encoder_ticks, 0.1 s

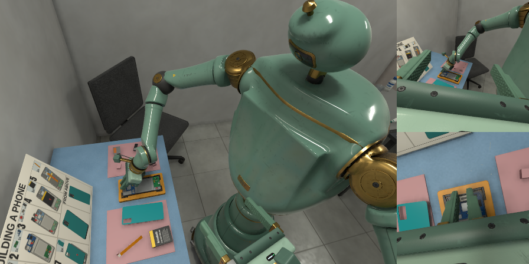R joints 61 48 -104 91 38 -59 -68, 486 -318 43, 50 -15 -85, -28 -96 1, 15. L joints 21 54 -12 128 -70 65 -76, 346 128 455, 3 -99 -10, -99 -2 -10, 110. Torso joints 434. Base. Camera 542 258 898, -41 -58 -70, -86 50 9
2737,2596,864,3081,2485,1380,1270,15,2282,2657,1908,3499,1247,2791,1183,110,434,0,0,2048

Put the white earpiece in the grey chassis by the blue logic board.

2727,2584,863,3059,2469,1400,1267,11,2282,2657,1908,3499,1247,2791,1183,110,434,0,0,2048
